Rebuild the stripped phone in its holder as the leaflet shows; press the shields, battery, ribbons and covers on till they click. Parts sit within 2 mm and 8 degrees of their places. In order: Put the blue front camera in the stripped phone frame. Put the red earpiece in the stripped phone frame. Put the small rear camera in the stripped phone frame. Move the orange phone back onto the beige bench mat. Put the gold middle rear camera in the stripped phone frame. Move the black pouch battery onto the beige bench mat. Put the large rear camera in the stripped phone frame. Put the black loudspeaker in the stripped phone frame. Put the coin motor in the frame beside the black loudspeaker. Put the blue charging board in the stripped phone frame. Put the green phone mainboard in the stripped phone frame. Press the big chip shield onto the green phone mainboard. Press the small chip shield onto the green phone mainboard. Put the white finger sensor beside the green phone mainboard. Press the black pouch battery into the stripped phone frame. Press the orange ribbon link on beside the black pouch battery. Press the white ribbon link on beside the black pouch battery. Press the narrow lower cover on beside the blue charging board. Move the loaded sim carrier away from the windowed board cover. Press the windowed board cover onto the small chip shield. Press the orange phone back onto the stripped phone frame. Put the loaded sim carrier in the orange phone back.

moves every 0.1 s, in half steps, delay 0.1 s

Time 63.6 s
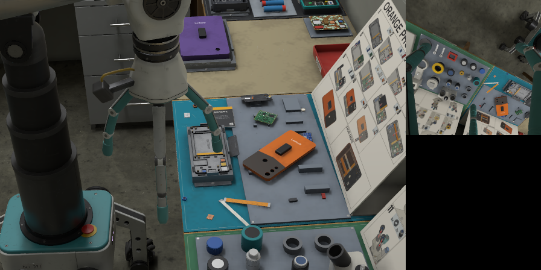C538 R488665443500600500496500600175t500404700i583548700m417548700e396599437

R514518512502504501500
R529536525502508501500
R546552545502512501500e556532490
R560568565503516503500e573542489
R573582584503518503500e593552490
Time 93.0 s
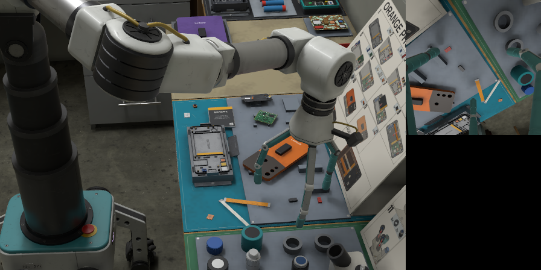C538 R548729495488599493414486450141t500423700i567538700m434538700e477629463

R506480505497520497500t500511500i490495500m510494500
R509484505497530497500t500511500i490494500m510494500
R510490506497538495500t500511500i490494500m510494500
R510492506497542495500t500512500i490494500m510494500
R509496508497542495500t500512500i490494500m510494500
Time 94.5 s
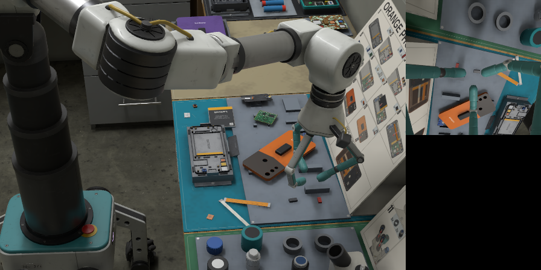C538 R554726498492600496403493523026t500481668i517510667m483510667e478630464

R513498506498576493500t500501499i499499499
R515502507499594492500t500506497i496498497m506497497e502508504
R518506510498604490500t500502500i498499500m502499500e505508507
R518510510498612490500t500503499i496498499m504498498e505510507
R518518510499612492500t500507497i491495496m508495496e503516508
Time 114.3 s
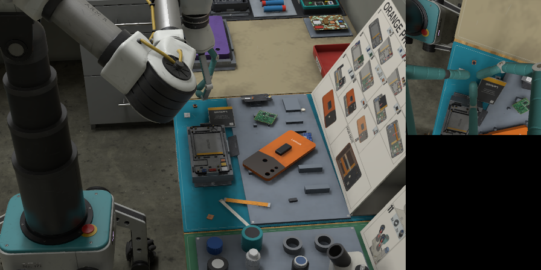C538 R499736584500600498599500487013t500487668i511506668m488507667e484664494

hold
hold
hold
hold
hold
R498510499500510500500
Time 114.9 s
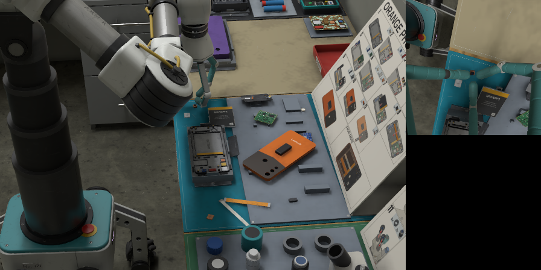C538 R498741586500600500599500486013t500487668i511506668m488507667e482667496

R498520499500518500500
R498524499500518500500
R497520500
R499512502
R499508502
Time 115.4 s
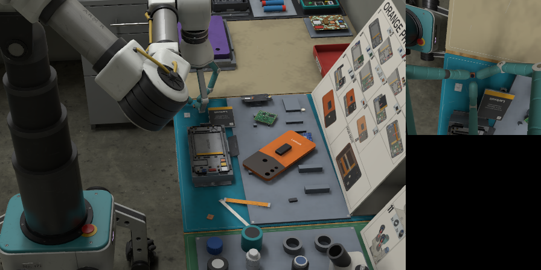C538 R498745585500600500597500477013t500487668i511506668m488507667e480669496

R499506502
hold
hold
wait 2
Rt500505500i496498500m504498500
R499500502
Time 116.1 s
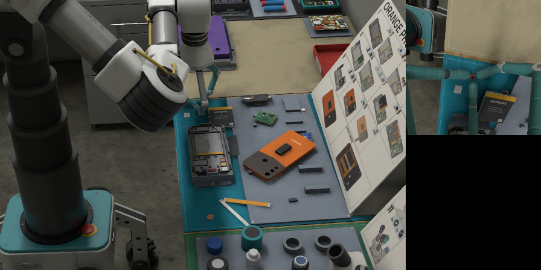C538 R498746585500600500597500477013t500487668i511506668m488507667e480670496

Rt500505500i495498500m504498500
Ri499500500m501500500
Rt500502498i497498498m503498498
Rt500503497i495497496m505497496
Ri495497497m505497497
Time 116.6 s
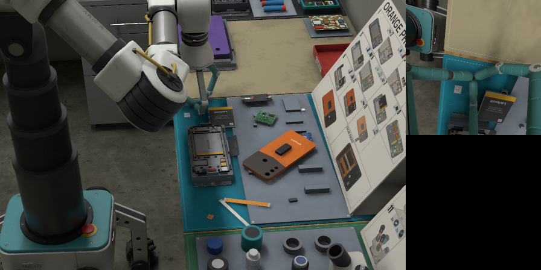C538 R498746585500600500597500477005t500493667i508505668m491505668e480670496

hold
Rt500503499
hold
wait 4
R499498502
R499496502
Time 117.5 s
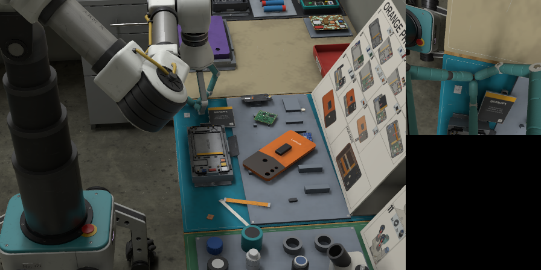C538 R498746585500600500597500477005t500492666i508505667m491505667e480670496

R499494502
R499490502
R498474499
R500458494
R508440470500502500500
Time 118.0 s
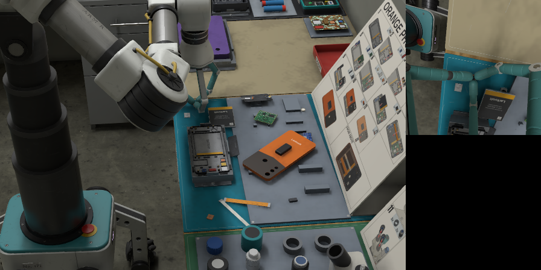C538 R498744585500600500597500477005t500492667i508504667m492505667e480670496

R514432441500504500500e500456439
R525444403500510500500e483448409
R531464376500512500500e465446391
R536482357499516502500
R539492351499516502500
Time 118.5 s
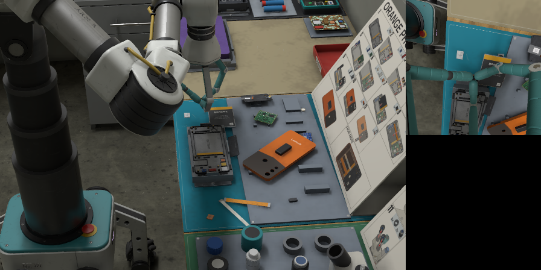C538 R503734569500600500596500472005t500492667i508504667m492505667e479662483

R539496351499518502500
R537498353498516499500
R536500360498516499500
R533508373498512499500e441450428
R523520406
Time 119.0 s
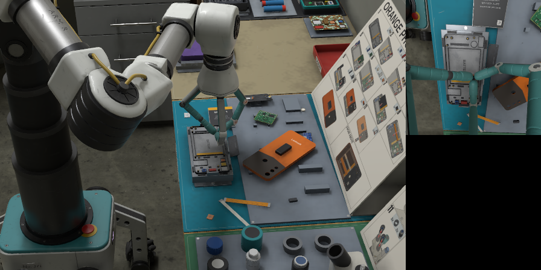C538 R511733539500600500592500461005t500492667i508504667m492505667e466652462

R514532444500506500500
R505528476
hold
hold
hold
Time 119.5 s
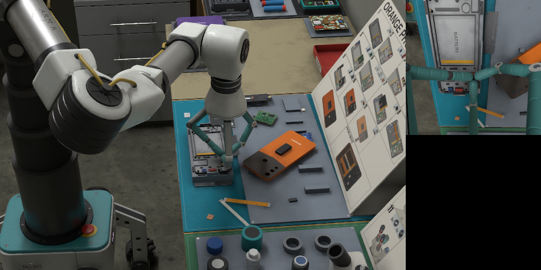C538 R514738529500600500591500458005t500492667i508504667m492505667e460649457

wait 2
R496500502
R496502502
R496504502
R497504503
R497504503
R499504502i496497497m503497497
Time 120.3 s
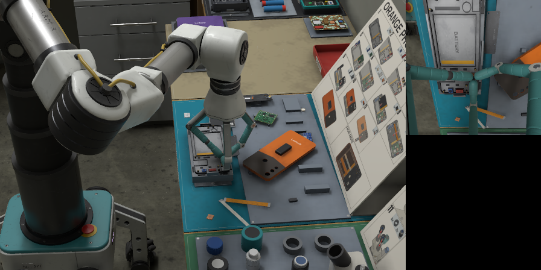C538 R513739529500600500591500458005t500492667i508504667m492505667e460649457

R499504502
R499504502
R499506502
R499498502
hold
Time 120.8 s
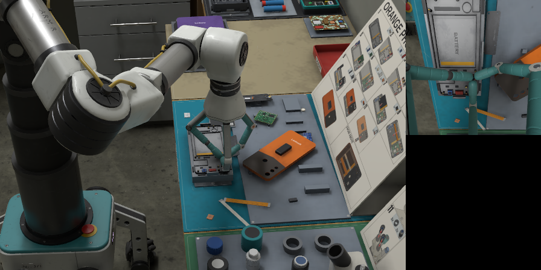C538 R514740529500600500591500458005t500493666i508504667m491504667e460649457

hold
hold
hold
hold
Rt500502499i497498498m503499499
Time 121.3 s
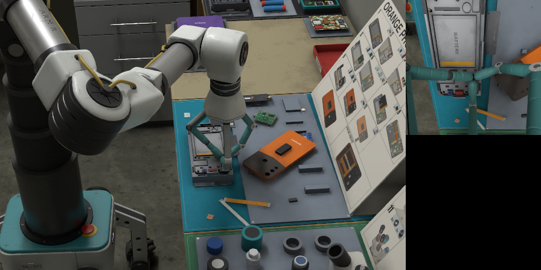C538 R514740529500600500591500458005t500493667i508504667m491504667e460649457

Rt500501500i499500500m501500500
Rt500499500i501500500m499500500
Rt500498500i501501500m498501500
Rt500497500i502501500
Ri502501500
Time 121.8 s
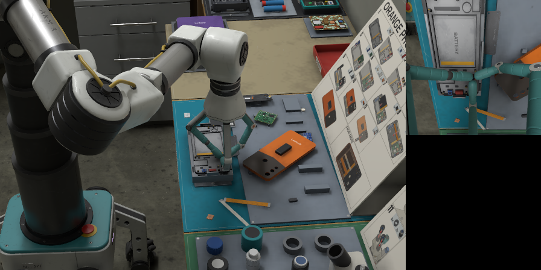C538 R514740529500600500591500458006t500492666i509504667m490504667e460649457

Rt500497500i502501500
hold
R499496502i501501500m500501500
R499494502t500499500
R499492502t500500501
R499488502t500500501
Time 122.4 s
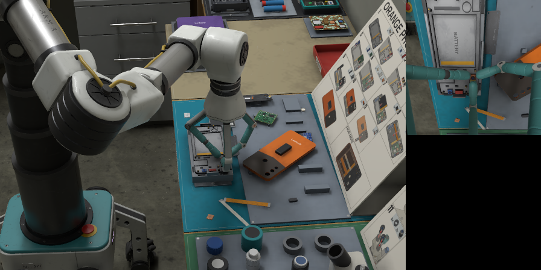C538 R514740529500600500591500458013t500487667i511506667m489506667e460649457

R499484502
R499474502
R497470503
R497474503
hold
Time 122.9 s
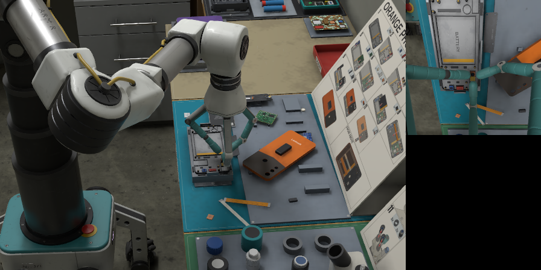C538 R514736529500600500591500458013t500487668i511506667m489506667e460648456

hold
hold
R497494500
R497478500
R499460502
R499444502
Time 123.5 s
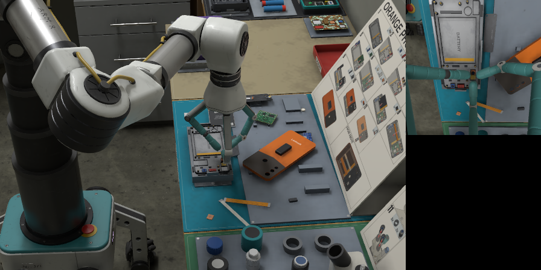C538 R513734529500600500591500458013t500487668i511506667m489506667e460647456

R497440503
R499454502
hold
hold
hold
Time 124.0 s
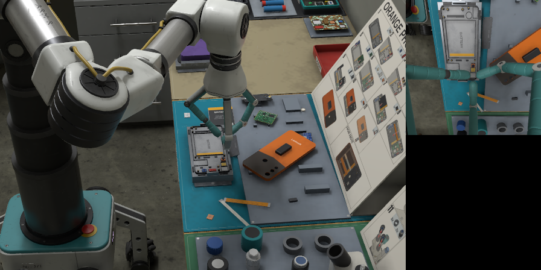C538 R514725529500600500591500458013t500487668i511506667m489506667e460644455

hold
Rt500499501i500501501m499501501
Rt500490511i508505511m492505511
Rt500464527i529517527m471517528
Rt500437530i554531531m446531531
Rt500437518i560534518m440534518
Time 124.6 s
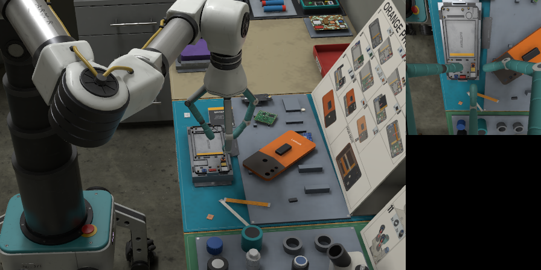C538 R514725529500600500591500458062t500461690i531518689m468518690e460644455

hold
Rt500481498i517510498m482510498
hold
hold
R497494503t500503500i498499500m502499500
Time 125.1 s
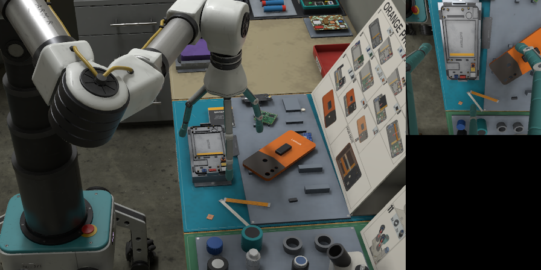C538 R514725529500600500591500458175t500404699i583548700m417548700e461644455

R497490503t500509500i493496500m507496500
R499486502t500512500i490494500m510494500
R499482502t500512500i491495500m510495500
R503482503500496500500t500512500i491495500m510495500
R510482504500492500500t500512500i491495500m510495500
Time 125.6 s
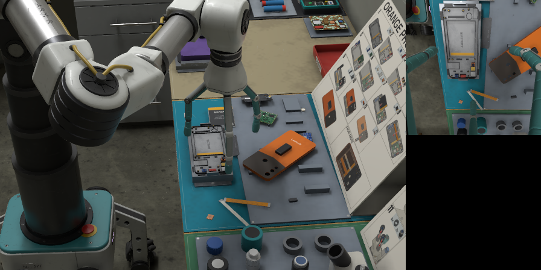C538 R514723529500600500591500458151t500419700i571541700m429541700e461643455

R518486507500486500500t500512500i491495500m509495500
R525490508498482499500t500512500i491495500m509494500
R529494509498476499500t500512500i491495500m509494500
R532494509498472499500t500512500i491495500m509494500
R532496509500470500500t500512500i491494500m510495500
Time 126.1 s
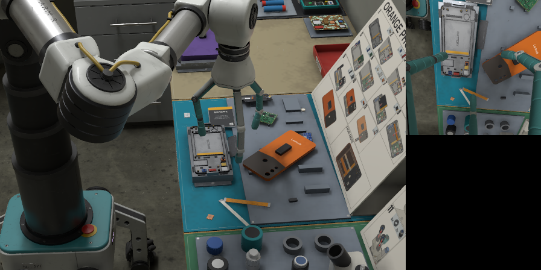C538 R518721530500600500595500469114t500440699i557533700m444532700e463643456

R532498509501468498500t500512500i491494500m510495500
R530498508501468498500t500512500i490494500m510495500
R529498506500466497500t500512500i490495500m510494500e516492509
R528496508498466499500t500512500i490495500m510494500
R526498509500466500500t500512500i490494500m510494500
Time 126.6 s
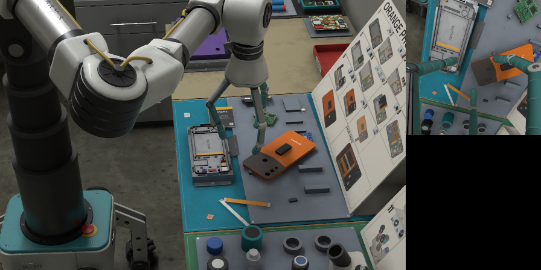C538 R525721531501600500600499491077t500460700i541524700m460523700e467643459

R526496509500466500500t500512500i489494500m510494500
R525498508500466500500t500512500i489494500m511494500
R525498508498466499500t500505500i489494500m511494500
R526498507498468499500t500505500i489493500m511494500
R526498507500468497500t500504499i496497499m504497499
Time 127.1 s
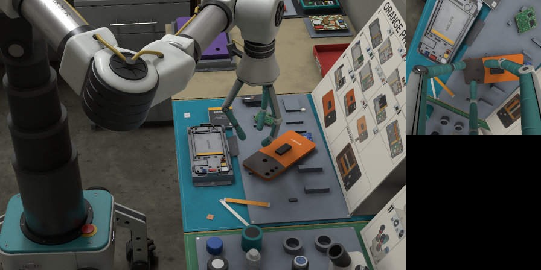C538 R530721532501600500599499515041t500476700i525515700m476514700e471642462

R526498507501468498500t500515496i487492495m513492495
R525498508500466500500t500501500i497498500m502498500
R528502508498462499500t500505498i489494497m510494497
R539516510498448499500t500494502i503502502m496502502
R551532512498434499500
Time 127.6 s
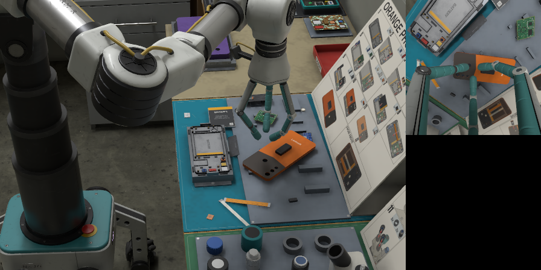C538 R536721533501600500592499539016t500485697i512507697m488507697e474642465

R545546512498436499500t500495502
R529550509498450499500
R512536505500470497500e505506510
R503520503
hold
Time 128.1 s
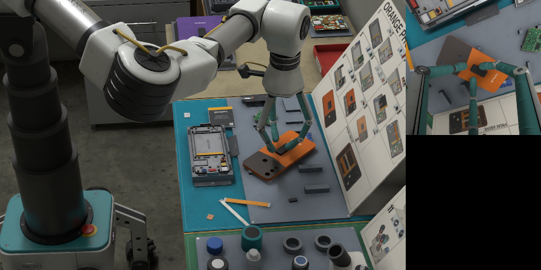C538 R543730535501600500573499569027t500480699i517510699m483510699e479644470

hold
R499498502500500500500
hold
R497500500
R499508502
R499512502498502499500
R499512502
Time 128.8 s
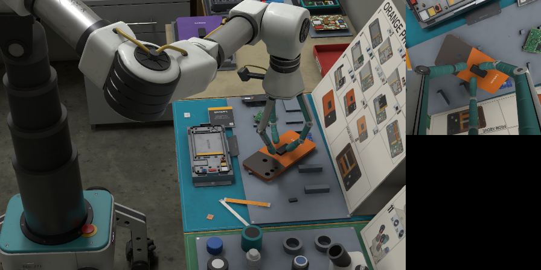C538 R544731535502600500572498570027t500480699i517510699m483510699e479644470

R499508502
hold
hold
hold
hold
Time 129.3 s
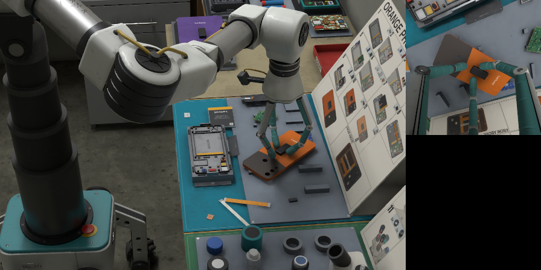C538 R544733535502600500572498569027t500480699i517510699m483510699e479645471

R496498502t500505500i496498500m504498500
R496500502t500511500i491495500m509495500
Rt500503499i496498499m504498499
Rt500505498i492495497m508496497
Rt500505497i489495495m511495495
R499498502
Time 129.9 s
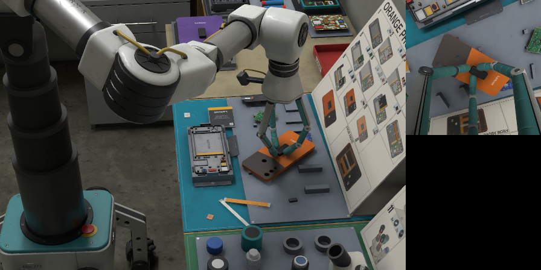C538 R544733535502600500572498569015t500488698i513506698m487506698e478645470

Rt500505499i489495497m511496497
Rt500501500i492498498m507498498
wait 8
R499496502
R499494502
R499488502
R496472505
R494456510t500503500i492497498m508499499
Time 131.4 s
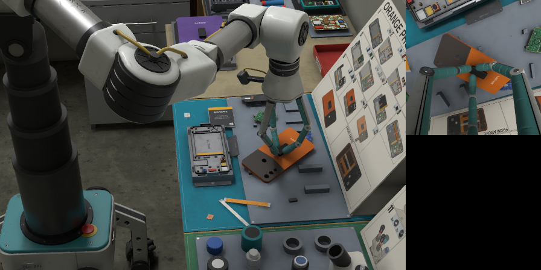C538 R544732535502600500572498569012t500489698i512505698m488505698e478645470

R481440537500504500500t500504499i491497497m510498498
R468434568500510500500i491497497m510496497
R451448603500518500500
R438470626500524503500t500502499e536512550
R432486640500528503500
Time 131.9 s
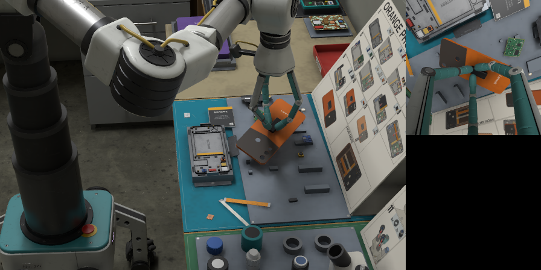C538 R538722546503600500576498564009t500492697i511503698m488506699e481643472

R430494646502532501500
R429496647502536501500
R429498647502538501500t500499500i494500498m507497497
R429498647502538501500
R429498647502536501500i494500499
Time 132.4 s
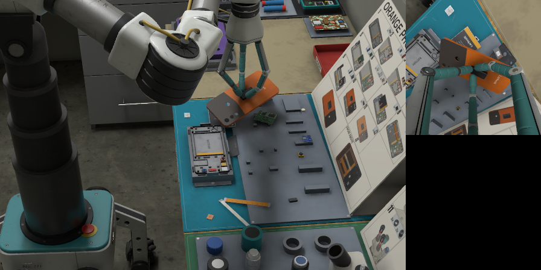C538 R524721575501600500590499545009t500491697i511503698m488505699e489650488

R429502647502536501500e525536614
R430512643502534501500
R438536626500530500500
R449558602500524500500i494500498
R465568568500518500500t500501500
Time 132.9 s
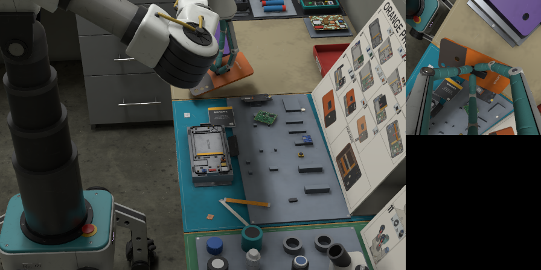C538 R511725604500600500598500522010t500491697i511503698m488505699e494658512

R480564536
R491544513m508497497
R496522505m507497498
Rt500498501i496501500m505499499
Rt500497501i497502500m504500499
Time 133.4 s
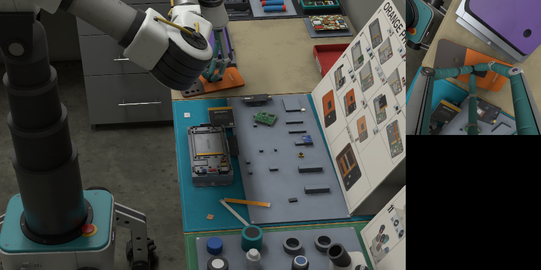C538 R508735610500600500599500516009t500492697i511503698m488505699e491665520

R499498502500502500500t500498501
R499498502t500501500i495500498m505498498
Rt500503499i493498497m507497497
Rt500503499i492498497m508496497
Rt500503499i491497497m510496497
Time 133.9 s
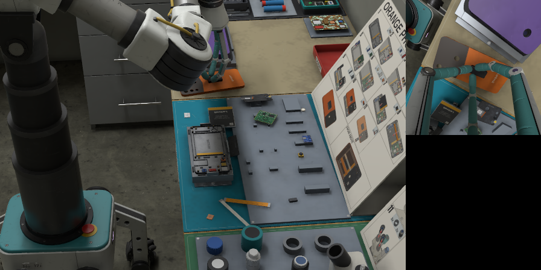C538 R508735610500600500599500515009t500492697i511503698m488504698e491665520

R499494502i490498497
R499478502t500502499
R499464502m510497496
R499468502
R499484502
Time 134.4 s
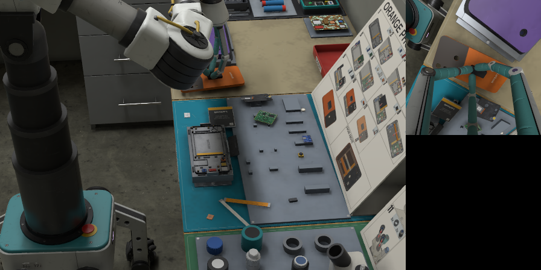C538 R508732610500600500599500515008t500492697i511503698m488504699e492664520

R499512502
R499530502
R497530500
hold
hold
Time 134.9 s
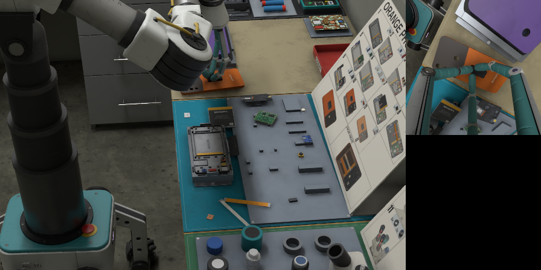C538 R508735610500600500599500515008t500492697i511503698m488504698e491665520

hold
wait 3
R497500503
R497506503
R497508503
R499510502
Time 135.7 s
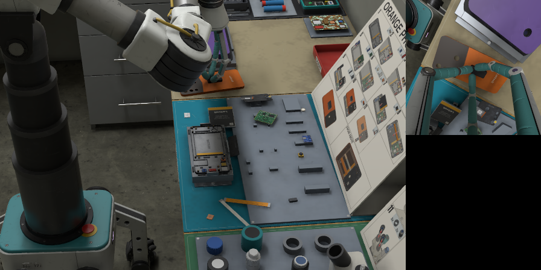C538 R508735610500600500599500515008t500492697i511503698m488504698e491666520

R499498502
hold
hold
hold
hold
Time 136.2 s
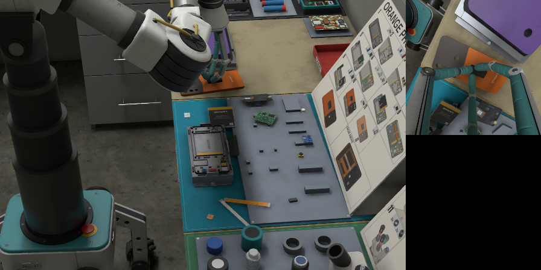C538 R508735610500600500599500515008t500492697i511503698m488504698e491666520

hold
Ri491498497
Rt500498501i495500499m505500499
Rt500492502i502504500m499503501
Rt500489503i505506501m495506502
Rt500491502i506507501m494506502
R499498502i504504501
Ri502501500m498501500
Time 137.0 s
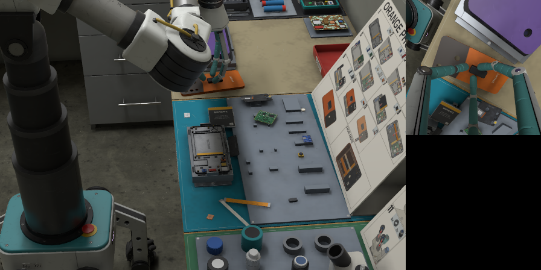C538 R508735610500600500599500515023t500482699i515509699m485509700e491666520

R499496502
R499494502m500499500
R499490502
R499484502
R499472502
R499466502
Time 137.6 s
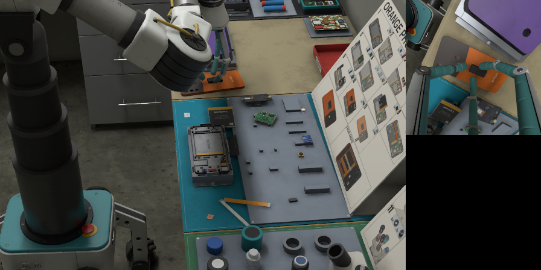C538 R508734610500600500599500515026t500481700i517510699m483510700e491665520

R499472502
hold
hold
hold
R497480500
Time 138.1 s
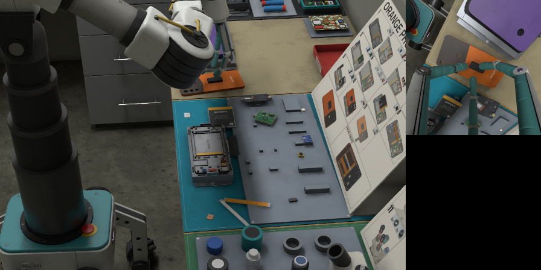C538 R508730610500600500599500515026t500481700i517510699m483510700e492664520

R498462493
R500458463
R504468434
R504484425
R505498433
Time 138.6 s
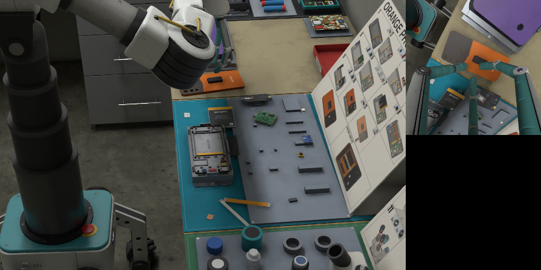C538 R508725605500600500599500515026t500481700i517510699m483509700e492662515

R501502459
hold
R498500496
hold
hold
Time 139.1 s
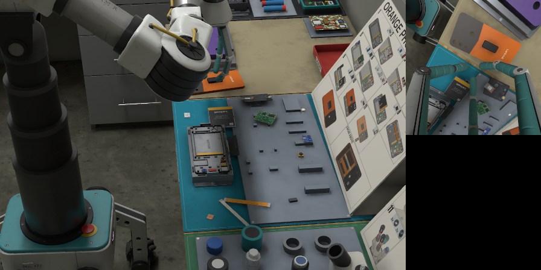C538 R509725596500600500599500515026t500481700i517510699m483509700e491662507

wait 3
R499500502
hold
hold
Rt500496501i503502502m497502501
Rt500478505i519511506m481511505
Rt500451505i542525505m458525505
Rt500442500i555532499m445532499
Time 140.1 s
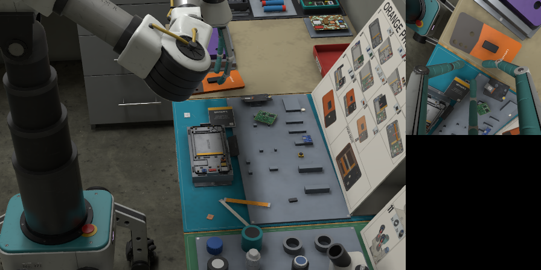C538 R509725596500600500599500515056t500465704i529517704m471517704e490662507

Rt500449494i545526494m455527494
Ri525514494
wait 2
Rm499500500
R499494502t500506500i495497500m505497500
R499488502t500512500i490494500m510494500
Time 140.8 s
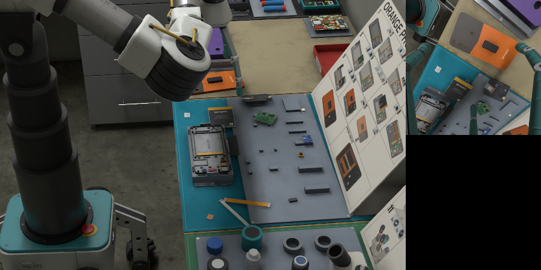C538 R509725596500600500599500515175t500404699i583548699m417548699e490662507

R501480498t500513500i490494500m510494500
R504474493500498500500t500512500i490494500m509494500e509480489
R512474484500496500500t500513500i490494500m510494500
R521480473500492500500t500512500i490494500m510494500
R531488461500488500500t500512500i490494500m510495500
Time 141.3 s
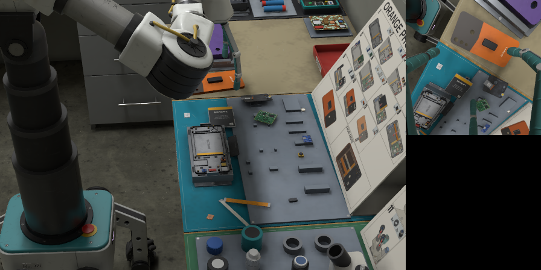C538 R510721594500600500599500517137t500426699i565537700m434538700e492659505

R539494452500486500500t500513500i490494500m510494500
R543498444500482500500t500512500i490494500m510494500
R545498441498480499500t500512500i490494500m510494500
R547498440498478499500t500512500i489494500m510494500
R548498441500476500500t500512500i489494500m510494500
